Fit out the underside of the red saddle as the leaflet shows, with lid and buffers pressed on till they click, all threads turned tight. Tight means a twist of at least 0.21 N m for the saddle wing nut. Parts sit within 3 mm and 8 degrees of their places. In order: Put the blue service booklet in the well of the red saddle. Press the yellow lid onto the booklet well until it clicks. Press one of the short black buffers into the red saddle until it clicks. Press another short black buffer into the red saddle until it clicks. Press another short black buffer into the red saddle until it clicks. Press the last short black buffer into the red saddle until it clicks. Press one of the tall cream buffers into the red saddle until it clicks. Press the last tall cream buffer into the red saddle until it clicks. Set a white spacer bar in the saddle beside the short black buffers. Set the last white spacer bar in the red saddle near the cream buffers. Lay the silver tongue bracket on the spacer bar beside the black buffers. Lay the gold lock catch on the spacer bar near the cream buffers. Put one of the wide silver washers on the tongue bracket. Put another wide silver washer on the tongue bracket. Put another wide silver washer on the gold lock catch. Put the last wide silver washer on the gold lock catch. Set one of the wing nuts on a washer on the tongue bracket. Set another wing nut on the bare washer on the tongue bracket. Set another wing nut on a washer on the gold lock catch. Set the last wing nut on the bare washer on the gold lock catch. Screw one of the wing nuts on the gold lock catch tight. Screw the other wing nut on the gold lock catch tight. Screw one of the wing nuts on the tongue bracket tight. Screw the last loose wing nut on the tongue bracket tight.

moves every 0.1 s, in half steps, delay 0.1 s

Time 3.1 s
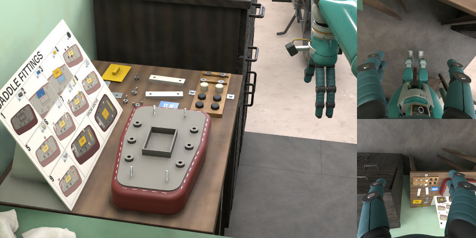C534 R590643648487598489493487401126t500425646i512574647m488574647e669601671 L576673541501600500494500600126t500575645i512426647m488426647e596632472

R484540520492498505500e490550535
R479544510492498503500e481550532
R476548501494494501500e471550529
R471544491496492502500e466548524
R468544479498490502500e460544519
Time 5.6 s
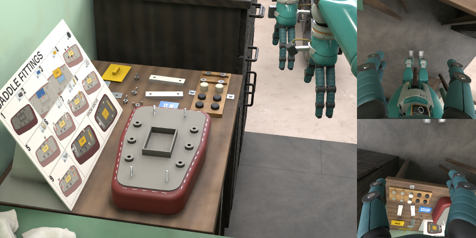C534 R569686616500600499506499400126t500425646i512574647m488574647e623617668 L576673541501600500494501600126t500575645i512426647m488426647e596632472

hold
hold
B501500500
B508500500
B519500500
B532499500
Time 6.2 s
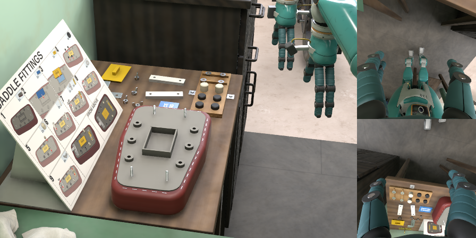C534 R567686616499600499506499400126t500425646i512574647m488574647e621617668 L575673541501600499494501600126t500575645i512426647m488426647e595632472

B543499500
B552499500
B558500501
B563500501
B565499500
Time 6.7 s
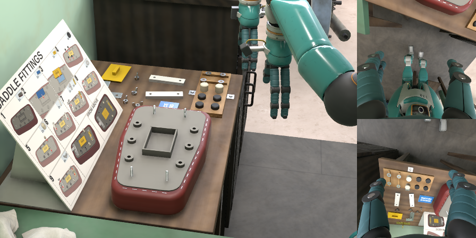C534 R540686615500600499506499400126t500425646i512574647m488574647e597617667 L548673539501600499494501600126t500575645i512426647m488426647e572632470

B565499500
B562499500
B556499500
R504498500502500500500 B548499500
R504498500 B540499501
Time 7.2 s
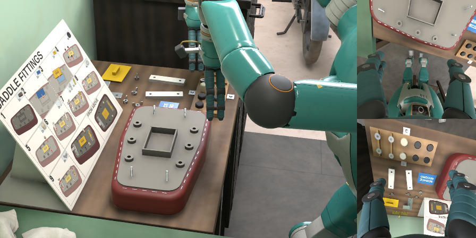C534 R507686613500600500506500400126t500425646i512574647m488574647e564617665 L514674538501600500494501600126t500575645i512426647m488426647e538632469

B529500501
B517500500
hold
hold
hold
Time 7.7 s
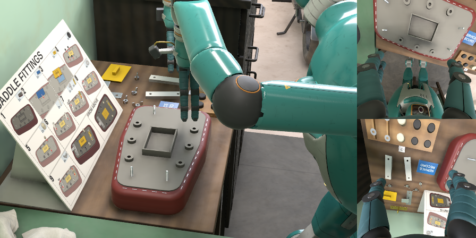C534 R495686612501600500506500400126t500425646i512574647m488574647e549617664 L503674537501600500494501600126t500575645i512426647m488426647e524632468

hold
hold
hold
hold
R494504487500488500500t500501500i500499500m500499500 L511478487e511470487
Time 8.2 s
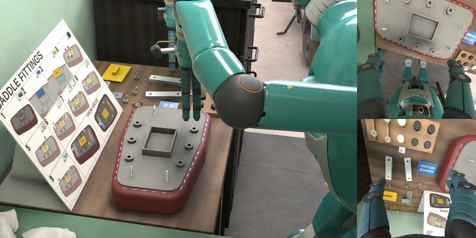C534 R496686612500600500506500400126t500425646i512574647m488574647e550617664 L504673537501600500494501600126t500575645i512426647m488426647e524632468

R487510475500474500500t500510500i500490500m500490500 L519456472e525440469
R487518471500466500500t500512500i500488500m500488500 L533440450e537432450
R489524477500460502500t500511500i500489500m500489500 L545436433e543444437
R490528481500454502500t500508499i500490499m500490499 L554434422e554446428
R490530483500452500500t500507500i500489500m500489500 L557438415e562456423
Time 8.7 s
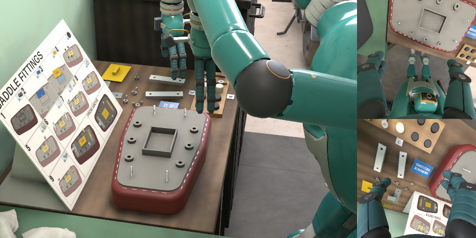C534 R493691607500600500534500406107t500437646i512561647m488561647e545618660 L512660525501600500494500600126t500575645i512426647m488426647e532620458

R492534485500450500500t500506500i500489500m500489500 L559452411e562476421
R494534487500446502500t500506500i500488500m500488500 L560466407e565490418
R495536489500444502500t500507500i500489500m500489500 L564480402
R495534490500446500500t500508500i500496500m500496500 L566490402
R495534492500448500500t500508500i500496500m500496500 L564502402
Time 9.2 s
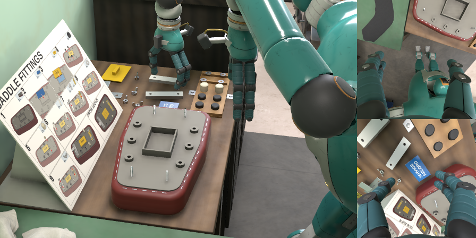C534 R492700603500600500575500433081t500447646i512545647m488545647e540621658 L529650500500600500494500600126t500575645i512426647m488426647e550614436

R495534490500450500500t500508500 L560508407
R495536490500454502500t500505500i500492499m500492499 L552514424
R495536492500460502500t500499500i500499500m500499500 L538518443
R495534494500466500500t500502500 L519514472
R496530496500474500500 L505504491
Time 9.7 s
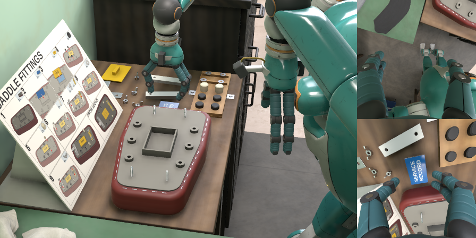C534 R490709601500600500596500471069t500454646i512540646m488540646e536626656 L542653480501600500494500600126t500575645i512426647m488426647e573619418

R498518496500486500500 L498500500500500500500
R500506498
hold
R502500500500500500500
hold
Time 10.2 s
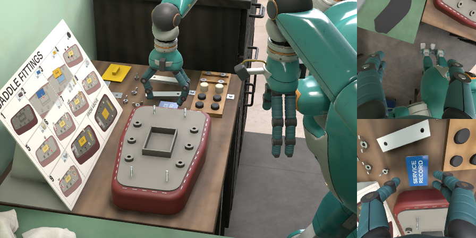C534 R490713600500600500598500480068t500457646i512542647m488542647e534628655 L542653480501600500494500600126t500575645i512426647m488426647e574619417

L500500500
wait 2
R502520502
R502540504500498500500e494510497
R504548504
R502538502
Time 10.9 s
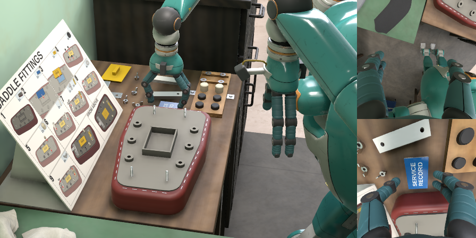C534 R490715600500600500598500480068t500457646i512542647m488542647e534629655 L542653480501600500494500600126t500575645i512426647m488426647e574619417

R502522500
R500508500
hold
hold
R500502500t500508500i500492500m500492500
R500500500t500512500i500488500m500488500
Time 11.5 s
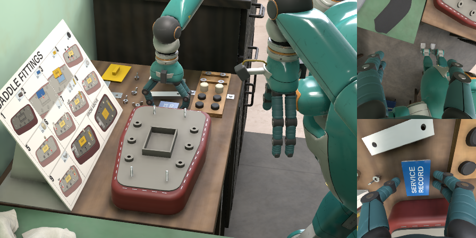C534 R491722601500600500598500481069t500457646i512542647m488542647e533631654 L542653480501600500494500600126t500575645i512426647m488426647e574619417

Rt500508500i500493500m500493500
Rt500504499i500496500m500496500
Rt500508498i500493499m500493499
Rt500511497i500490498m500491498
Rm500491498
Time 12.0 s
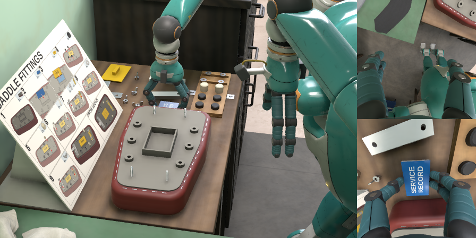C534 R491722601500600500598500481052t500466645i512534647m488534647e533631654 L542653480501600500494500600126t500575645i512426647m488426647e574619417

Rt500511498i500491499m500490499
R500496500m500491499
R500472498
R499444492
R499418476
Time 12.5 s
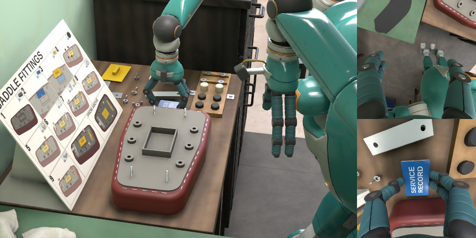C534 R491720601500600500598500480049t500467645i512533647m488533647e533631655 L542653480501600500494500600126t500575645i512426647m488426647e574619417

R497400458
R497396440500498500500e492452467
R496398426498498500500t500512498i500490498 Le504494502
R497402420t500495502i500502501m500503501
R497406416500498500500m500505501
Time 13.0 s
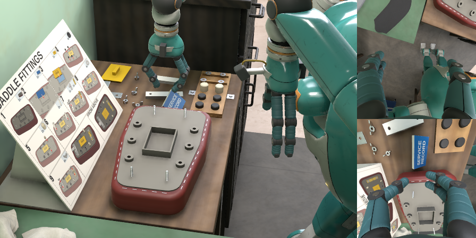C534 R490694588500600500598500481032t500476643i512526645m488525646e533620648 L542653480501600500494500600126t500575645i512426647m488426647e575619417

R496438428
R498474462t500497500
R499496490i500501500
hold
hold
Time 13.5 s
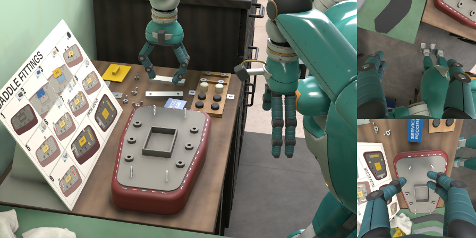C534 R489681574500600500598500482044t500469646i512530647m488530646e529614638 L542653480501600500494500600126t500575645i512426647m488426647e575618417

hold
R504486516500484500500t500494500i500506500m500506500
R506476534500464500500t500489500i500511500m500511500
R510484551500434500500
R511502561500410502500
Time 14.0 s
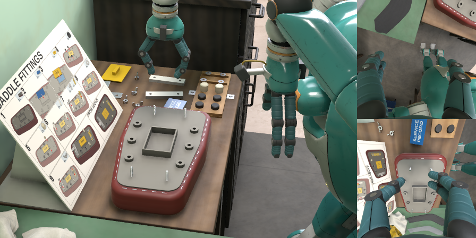C534 R490678576500600500600500490049t500467645i512532647m488532646e531614641 L542653480501600500494500600126t500575645i512426647m488426647e575618417

R508522557500400502500
R507534546502398500500e516522536
R506540534502396500500e511520527
R505542528500396502500e507522523
R505546524500396502500
